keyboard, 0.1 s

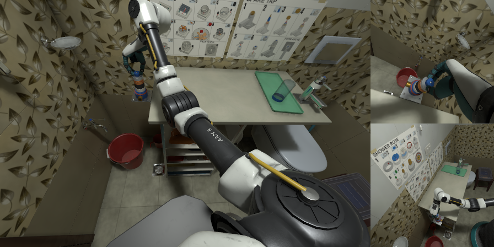R -185 344 545, 0 100 0, -100 0 6, 17, tips 14 31 124, 24 63 125, 6 62 125, -10 40 59, -21 40 53. Base. Head -34 45. Camera 474, 6 78 62, 100 -8 0

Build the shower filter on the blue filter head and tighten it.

> e10 x15 thumb 0 2 -1 index 0 -1 -1 middle 0 -1 0 ring 0 1 0
